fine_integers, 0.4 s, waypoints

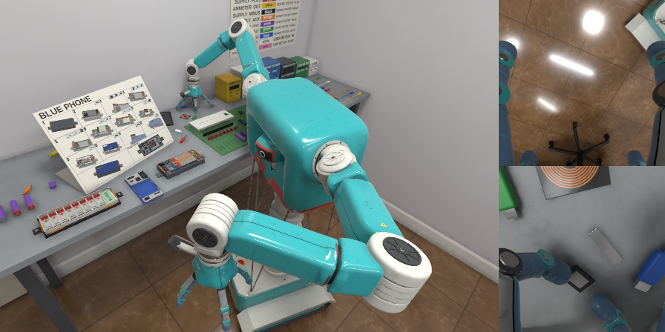R 231 -670 9, 1 0 -100, -9 -100 0, 27, tips 0 -20 110, 91 0 112, 0 20 111, -92 0 112. L 423 413 155, 0 0 -100, 0 -100 0, 126, tips 0 73 123, 73 0 123, 0 -73 123, -73 0 123. Base. Camera 500 718 729, -31 -72 -62, -93 36 6
23125,-67042,949,31382,-1371,124,2653,0,-2042,11044,9115,0,11209,0,1951,11104,-9178,0,11218,42280,41322,15546,31414,-5,-21,12610,0,7273,12312,7280,0,12308,0,-7278,12309,-7279,0,12309,0,0,0

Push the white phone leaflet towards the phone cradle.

25862,-63796,5336,31404,888,134,2690,0,-2043,11144,9522,0,10950,0,1963,11098,-9528,0,10966,42281,41334,15540,31413,-4,-10,12610,0,7273,12312,7281,0,12308,0,-7278,12309,-7279,0,12308,16,-1,4
